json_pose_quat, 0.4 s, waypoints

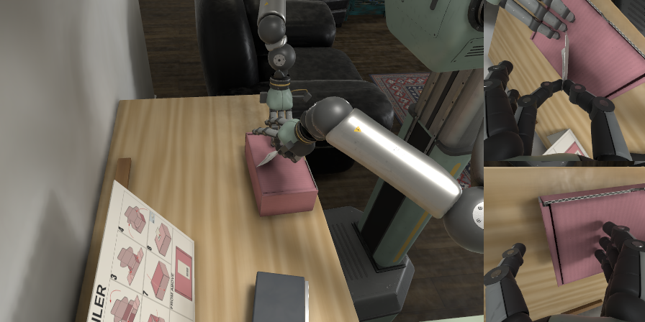R 372 -114 101, 4 27 -96, 6 96 27, 109, tips 0 -67 145, 23 61 149, 0 59 149, -23 55 150. L 415 49 188, 15 -52 -84, -51 69 -52, 0, tips 0 5 144, 23 -77 145, 0 -6 146, -23 -78 145. Base. Camera 682 700 852, -17 -68 -72, -98 21 3
{"right": {"position": [0.372, -0.114, 0.101], "rotation": [0.017, 0.033, 0.990, 0.136], "gripper": 0.109, "thumb": [0.000, -0.067, 0.145], "index": [0.023, 0.061, 0.149], "middle": [0.000, 0.059, 0.149], "ring": [-0.023, 0.055, 0.150]}, "left": {"position": [0.415, 0.049, 0.188], "rotation": [0.005, 0.275, -0.918, 0.284], "gripper": 0.000, "thumb": [0.000, 0.005, 0.144], "index": [0.023, -0.077, 0.145], "middle": [0.000, -0.006, 0.146], "ring": [-0.023, -0.078, 0.145]}, "base": [0.000, 0.000, 0.000]}

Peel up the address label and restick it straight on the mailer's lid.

{"right": {"position": [0.390, -0.149, 0.111], "rotation": [0.017, 0.033, 0.987, 0.158], "gripper": 0.126, "thumb": [0.000, -0.086, 0.139], "index": [0.023, 0.084, 0.141], "middle": [0.000, 0.084, 0.141], "ring": [-0.023, 0.084, 0.141]}, "left": {"position": [0.399, 0.042, 0.188], "rotation": [-0.078, 0.352, -0.860, 0.362], "thumb": [0.000, -0.012, 0.135], "index": [0.023, -0.078, 0.145], "middle": [0.000, 0.023, 0.126]}, "base": [0.001, 0.000, 0.000]}
